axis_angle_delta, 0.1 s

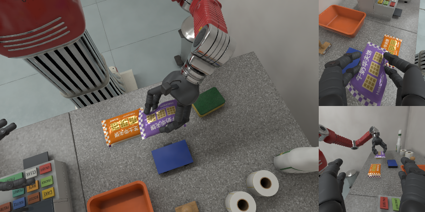R 490 -58 203, -18 98 -7, 98 17 -9, 126, tips 18 -74 147, 18 74 147, -18 74 147, -18 -74 147. L 494 289 122, 25 -66 -71, -93 -36 -1, 50, tips 18 33 147, 18 -33 147, -18 -33 146, -18 33 147. Camera 685 270 684, -37 5 -93, 31 95 -8

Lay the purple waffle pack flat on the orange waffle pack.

left position: -1.8 -5.2 -0.5; rotation: -0.51 -0.06 -0.86 2.8; gripper: 5.0; thumb: 0.0 0.0 0.0; index: 0.0 -0.1 0.0; middle: 0.0 0.1 0.0; ring: 0.0 -0.1 0.0
